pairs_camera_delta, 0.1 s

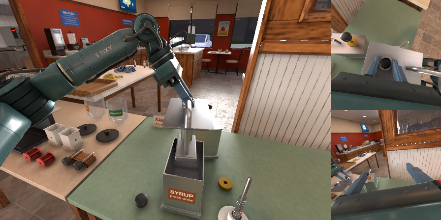R 432 -73 116, 0 -38 93, 100 -6 -2, 110. L 66 -31 420, 56 77 29, -14 43 -89, 35. Base. Head 11 26. Camera 497, 0 -90 -44

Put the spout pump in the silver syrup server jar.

R: position x=+0 y=+0 z=-1 rotation rx=+0.1 ry=+0.0 rz=+0.0 | L: position x=+8 y=+0 z=-3 rotation rx=+0.1 ry=+3.3 rz=+0.9 grip=-35 | base forward=+0 left=+0 turn_left=+0.0
